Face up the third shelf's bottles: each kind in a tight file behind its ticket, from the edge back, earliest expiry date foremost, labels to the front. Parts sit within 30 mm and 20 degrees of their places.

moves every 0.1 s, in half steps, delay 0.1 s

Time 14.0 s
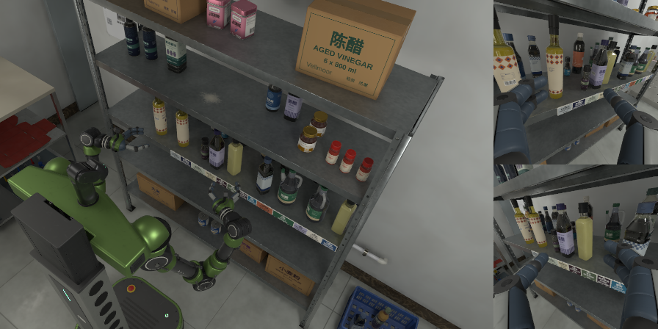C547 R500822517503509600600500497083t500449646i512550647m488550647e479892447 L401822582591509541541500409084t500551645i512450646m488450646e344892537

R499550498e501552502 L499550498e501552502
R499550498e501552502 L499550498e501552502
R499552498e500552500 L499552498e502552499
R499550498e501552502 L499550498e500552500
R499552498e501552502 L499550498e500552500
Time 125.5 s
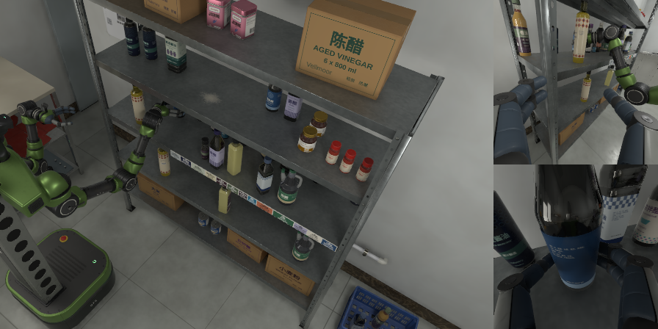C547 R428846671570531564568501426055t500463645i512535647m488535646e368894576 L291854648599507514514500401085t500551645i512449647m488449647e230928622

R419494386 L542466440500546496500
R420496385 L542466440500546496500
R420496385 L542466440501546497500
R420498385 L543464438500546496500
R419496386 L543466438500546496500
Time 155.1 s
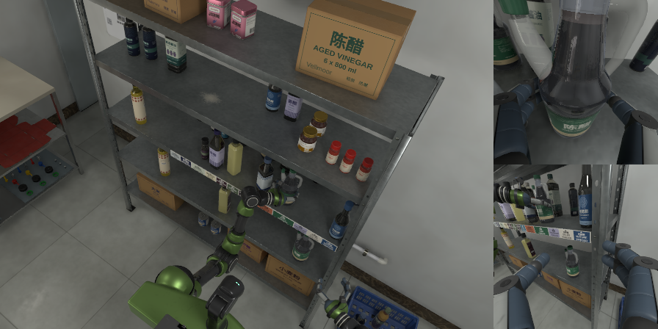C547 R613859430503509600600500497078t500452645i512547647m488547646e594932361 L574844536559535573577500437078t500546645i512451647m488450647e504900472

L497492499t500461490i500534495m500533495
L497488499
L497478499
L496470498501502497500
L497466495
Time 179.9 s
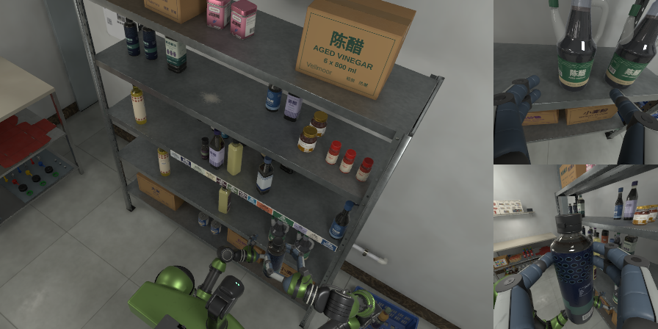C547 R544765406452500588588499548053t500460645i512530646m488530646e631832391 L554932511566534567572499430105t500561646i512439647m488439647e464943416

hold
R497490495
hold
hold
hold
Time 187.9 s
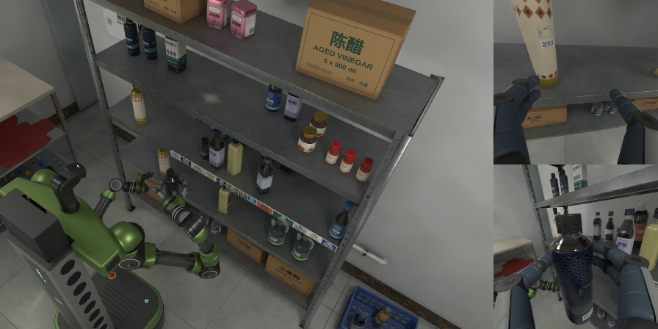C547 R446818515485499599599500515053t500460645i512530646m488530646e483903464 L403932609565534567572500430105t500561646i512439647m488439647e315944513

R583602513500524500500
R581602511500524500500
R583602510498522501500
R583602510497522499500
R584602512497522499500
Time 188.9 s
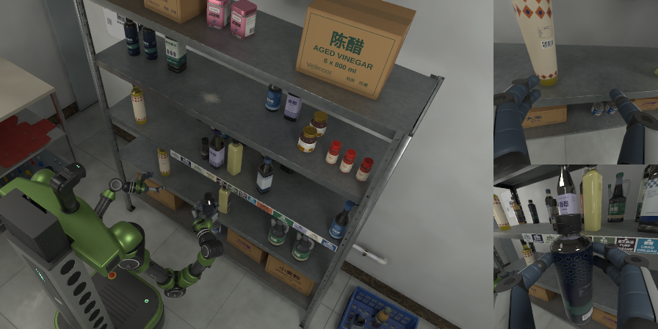C547 R484863521519499598598500481053t500460645i512530646m488530646e445936456 L403932609565534567572500430105t500561646i512439647m488439647e315944513

R584602512500522500500
R583602513500522500500
R583600513500522500500
R583600513500524500500
R584600512500524500500
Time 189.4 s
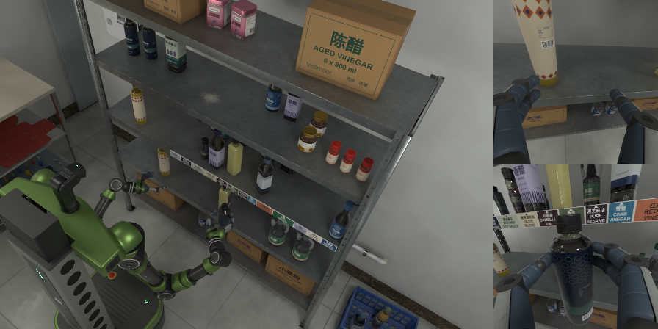C547 R503886523535500594594500465053t500460645i512530646m488530646e434940455 L403932609565534567572500430105t500561646i512439647m488439647e315944513

R584602512497524499500
R584598515497524499500
R581586526500520500500
R578568542500516500500
R576542565500510500500
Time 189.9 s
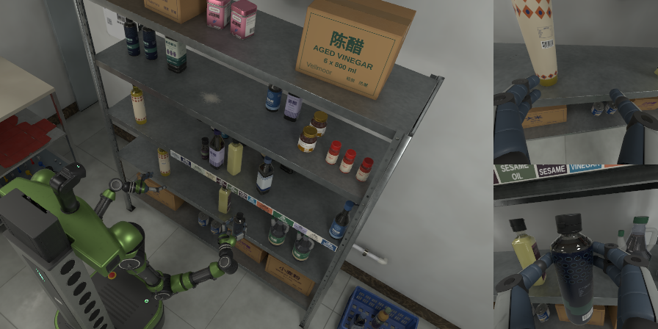C547 R522908527550500587587500450053t500460645i512530646m488530646e431941455 L403932609565534567572500430105t500561646i512439647m488439647e315944513

R570520581
R560502585500504500500
R548494578
R540494565
R530496554
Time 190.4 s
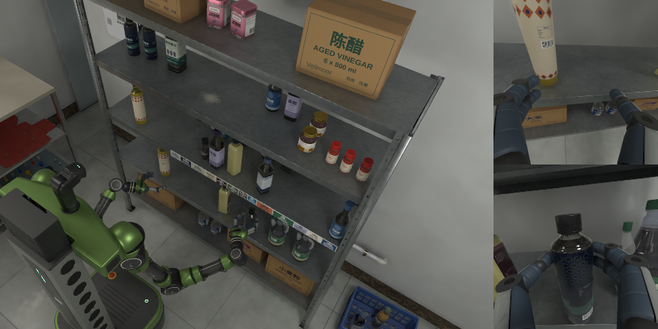C547 R536915542554501584584500446053t500460645i512530646m488530646e441937461 L403932609565534567572500430105t500561646i512439647m488439647e315944513

R524506541
R518512531t500528495i500476492m500475491
R510516520
R505514511
R501510504t500530494
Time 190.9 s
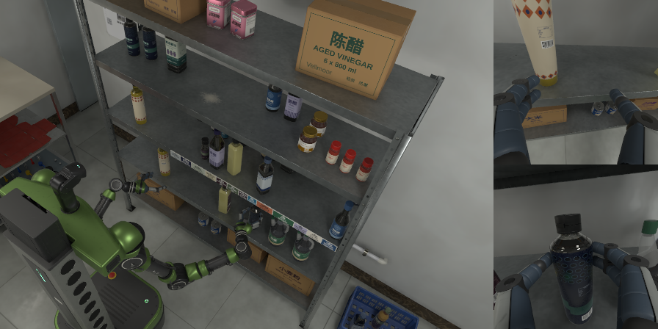C547 R542918551554501584584500446053t500459645i512529646m488529646e447934466 L403932609565534567572500430105t500561646i512439647m488439647e315944513

hold
hold
R497500499t500524496i500483496m500483495
Rt500508500i500494499m500494499
Rt500499500i500501500m500501500
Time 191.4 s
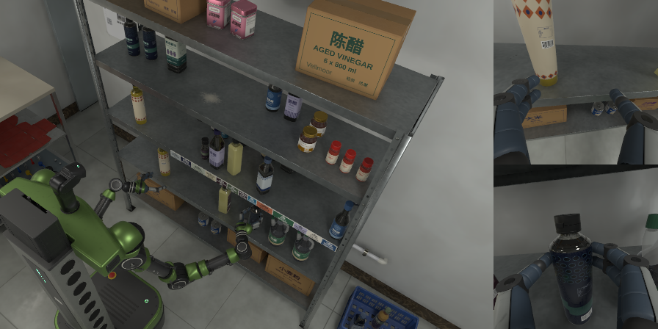C547 R542919552554500584584500446053t500458645i512529646m488529645e447934466 L403932609565534567572500430105t500561646i512439647m488439647e315944513

Rt500498500i500502500m500502500
Rt500497500i500503500m500503500
Rt500496500i500504500m500504500
Rt500490500i500517500m500517501
Rt500493500
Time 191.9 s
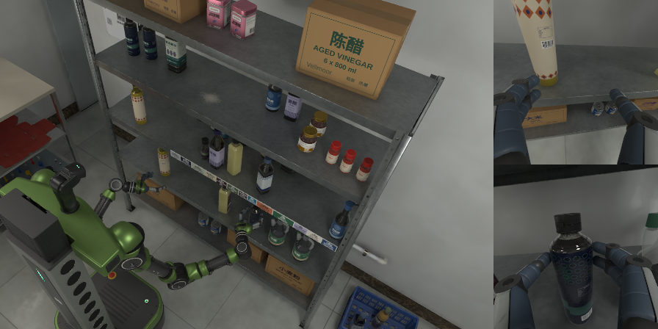C547 R542920552554500584584500446061t500455646i512533646m488532646e447934466 L403932609565534567572500430105t500561646i512439647m488439647e315944513

Rt500498500i500512500m500512500
Rt500503500i500504500m500504500
hold
hold
hold
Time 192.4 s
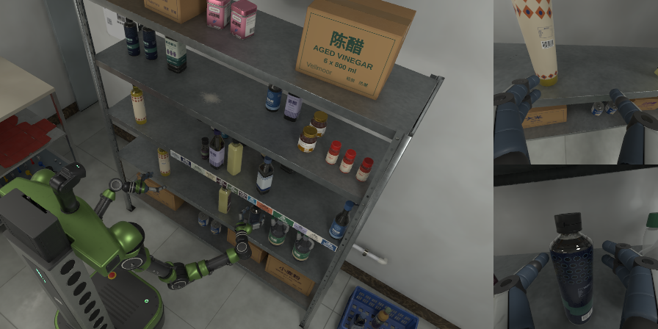C547 R542920552554500584584500446079t500451646i512547646m488547647e447934466 L403932609565534567572500430105t500561646i512439647m488439647e315944513

hold
hold
hold
R500496500
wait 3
R493498493 L502484496502496499500t500497500i500504500m500504500
R489498486 L507466493503492498500t500489500i500512500m500512500
R481498471 L517434486504484495500t500492500i500506500m500506500
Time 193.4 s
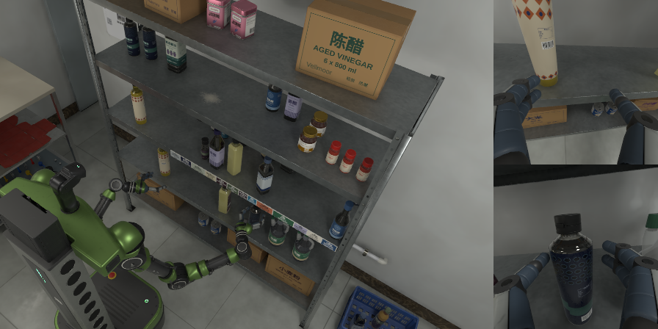C547 R542919552554500584584500446079t500451646i512547646m488547647e447934466 L403931608565534568572500431102t500560646i512441647m488441646e315944513

R474496460 L525408479506478494500t500491501i500507501m500507501
R464496445 L531386475509472492500t500499500i500502500m500503500
R457498435 L535376473512470492500t500493500i500507500m500507500
R454498430502498499500 L536372472512468492500t500478497i500517499m500518499
R455498431 L536368472512468492500t500497500i500503500m500503500
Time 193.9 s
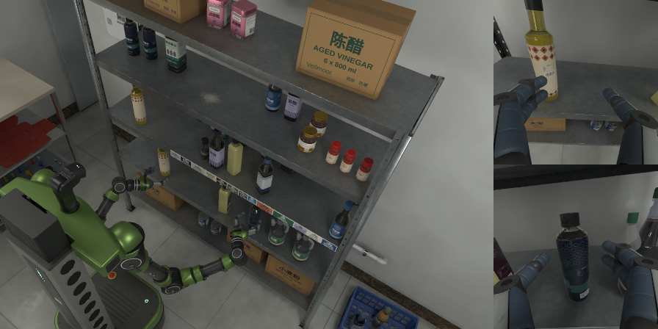C547 R536919541555501584584500445079t500451646i512547646m488547647e441937461 L409910604553527580583501445080t500549646i512451647m488451647e318944515

R463498443 L536368472512468492500t500505500i500497500m500497500
R473498458 L537370473512468492500t500512500
R482498476 L537370473513468494500
L536370474513468494500
L535370473514468496500
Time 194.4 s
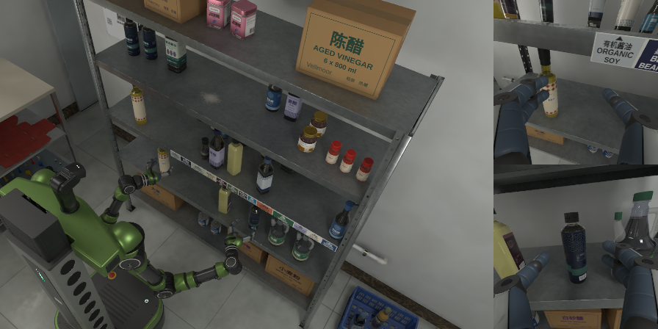C547 R530919532554500584584500446079t500451646i512547646m488547647e433940457 L417882599533518593594500466081t500550645i512452647m488452647e335941525

L535370473512466497500
L535370473512466497500
L536370474512468497500
L536370474513468498500
L535372477513468498500
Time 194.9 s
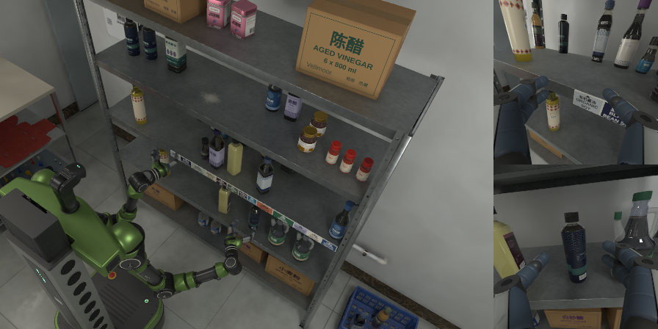C547 R529919531554500584584500446079t500451646i512547646m488547647e433940457 L425854594511508599599500489082t500550645i512451647m488452647e363929528

L531382489512470500500
L524398508512476500500
L511426546507482500500
L500456581506490501500
L490478614
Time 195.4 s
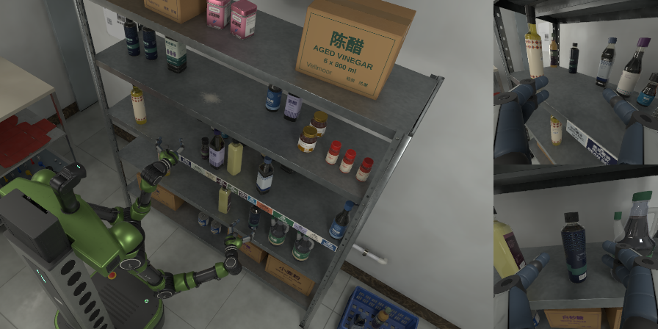C547 R529919531554500584584500446079t500451646i512547646m488547647e433940457 L430833595491501600600500509082t500550645i512451647m488452647e383912528

L486492629
L485498634
L483500635
L485498634
L483498635
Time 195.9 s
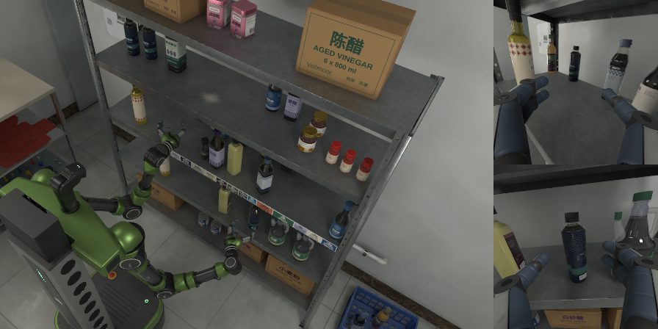C547 R529919531554500584584500446079t500451646i512547646m488547647e433940456 L428831623490500600600500510082t500550645i512451647m488452647e381907545

L483498635
L483500635
L483500635
L485498634
L483498635
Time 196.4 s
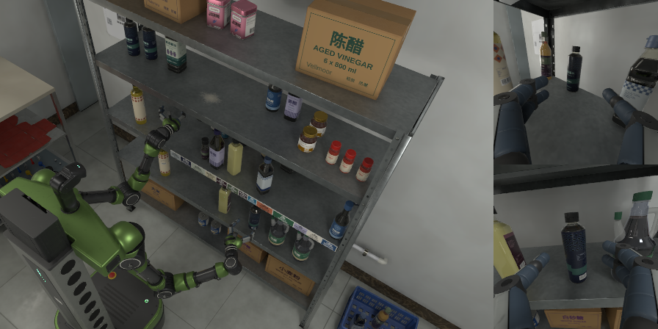C547 R529919531554500584584500446079t500451646i512547646m488547647e433940456 L425831652490500600600500510082t500550645i512451647m488452647e375902561

L484498632
L483498628
L485500620
L487498594
L490498566
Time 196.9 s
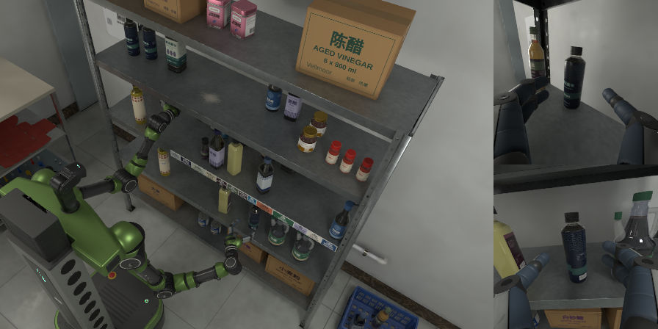C547 R529919531554500584584500446079t500451646i512547646m488547647e433940456 L423831680490500600600500510082t500550645i512451647m488452647e370892574

L494498535
hold
L498498504
hold
hold
hold
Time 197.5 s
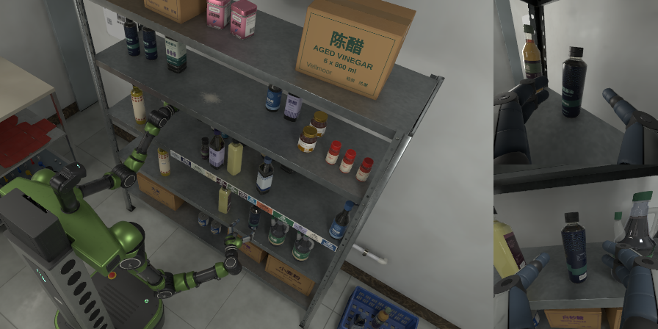C547 R529919531554500584584500446079t500451646i512547646m488547647e433940456 L422831687491500600600500509082t500550645i512451647m488452647e368887578

hold
hold
L496498498
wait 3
L495498508
L495498518
L492498536500498500500
L492500550
L493500559
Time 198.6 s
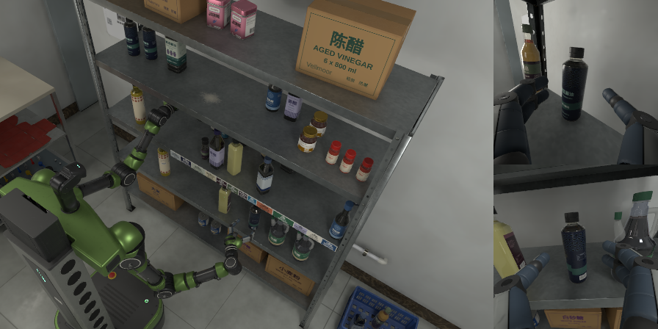C547 R529919531554500584584500446079t500451646i512547646m488547647e433940456 L421831692490500599599501510082t500550645i512451647m488452647e368884580

L493498562501498497500
L490498559
L491498551
L492498546
L492498543
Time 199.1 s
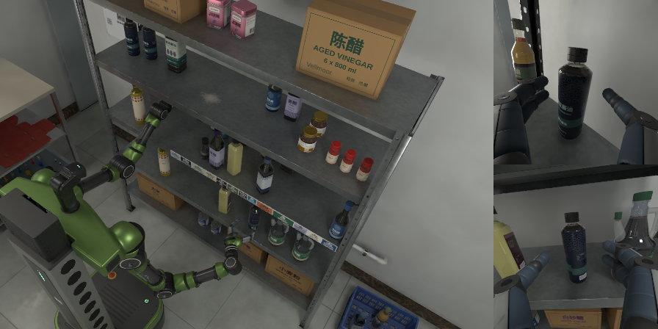C547 R529919531554500584584500446079t500451646i512547646m488547647e433940456 L420831703489500599599499511082t500550645i512451647m488452647e366877585

L493498540
L492498536
L494498528
L493498519
L497498509
